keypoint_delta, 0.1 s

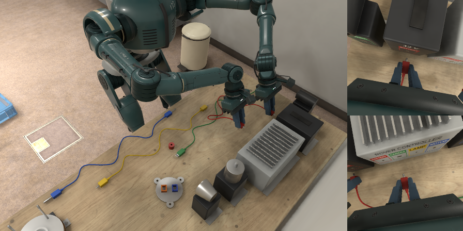R 269 797 665, 28 92 -29, -72 1 -69, 17. L 408 819 750, 27 92 -29, -72 -1 -70, 17. Base. Camera 1653, 2 75 66, 100 -2 0

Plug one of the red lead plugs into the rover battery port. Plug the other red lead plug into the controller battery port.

R500500500488500489512500511 L504500497513500512489500489 B500500500
